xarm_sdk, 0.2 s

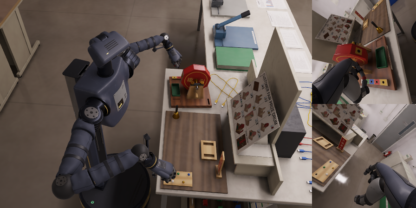R 449 -293 324, 0 0 -100, 97 25 0, 46, tips 15 5 125, 15 88 125, 6 44 74, -10 40 66, -21 39 59. L 233 677 150, 18 20 -96, -77 64 -1, 2, tips 18 -34 106, 18 -58 108, 7 -44 64, -10 -42 57, -22 -41 52. Base. Camera 620 -975 1535, -21 66 -73, 95 32 2
right.set_servo_cartesian([448.9, -292.7, 323.8, -179.8, -0.1, 104.7])
right.set_gripper_position(406)
right.move_thumb(15.3, 5.3, 124.7)
right.move_index(15.4, 88.4, 125.4)
right.move_middle(6.0, 43.8, 74.3)
right.move_ring(-9.9, 40.3, 66.0)
right.move_little(-21.3, 38.9, 59.4)
left.set_servo_cartesian([232.7, 676.5, 149.6, -179.6, 15.4, -129.7])
left.set_gripper_position(22)
left.move_thumb(17.6, -33.8, 106.1)
left.move_index(18.3, -58.0, 107.7)
left.move_middle(6.5, -44.5, 64.1)
left.move_ring(-9.8, -42.5, 57.4)
left.move_little(-21.7, -40.9, 52.4)
base.move(0.0, 0.0, 0.0)

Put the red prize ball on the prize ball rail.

right.set_servo_cartesian([449.1, -292.7, 323.6, -179.7, -0.1, 104.7])
right.set_gripper_position(409)
right.move_thumb(15.2, 4.7, 124.7)
right.move_ring(-10.0, 40.4, 66.1)
right.move_little(-21.1, 39.5, 58.7)
left.set_servo_cartesian([250.1, 686.5, 103.6, -180.1, 16.9, -129.9])
left.set_gripper_position(3)
left.move_thumb(18.4, -36.1, 104.9)
left.move_index(19.3, -54.7, 106.4)
left.move_middle(6.5, -44.6, 64.1)
left.move_ring(-9.9, -42.7, 57.2)
left.move_little(-21.4, -41.0, 52.4)
